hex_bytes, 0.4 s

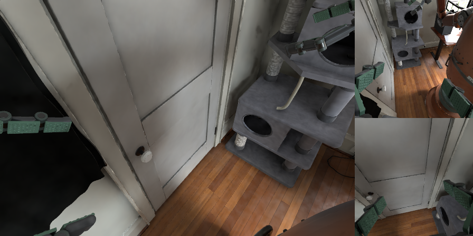R 302 236 487, -51 55 66, 69 -19 70, 138. L -155 235 128, 68 56 48, 43 22 -87, 138. Camera 1456, -5 74 67, 100 7 0

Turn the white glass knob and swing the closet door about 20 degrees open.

7E279C8CE8AA831805000800800800800800800000
